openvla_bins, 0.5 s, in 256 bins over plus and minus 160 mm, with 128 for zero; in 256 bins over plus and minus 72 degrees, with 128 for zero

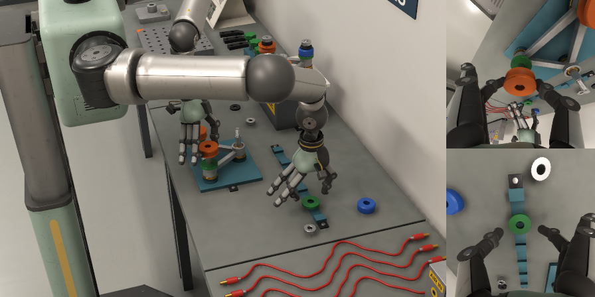R 226 114 1631, 6 83 56, -96 20 -19, 60, tips 0 -40 145, 23 100 132, 0 38 146, -23 102 129. L -43 -5 1708, 28 89 36, 60 -46 66, 44, tips 0 32 144, 23 -84 143, 0 -30 146, -23 -84 143. Base. Camera 1067, -6 -83 -56

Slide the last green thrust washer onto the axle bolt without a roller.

129 141 139 128 128 128 101 128 133 128 128 128 129 128 124 128 128 128 128 129 144 140 128 128 128 60 128 128 128 128 128 128 128 128 128 128 128 128 128 128 128
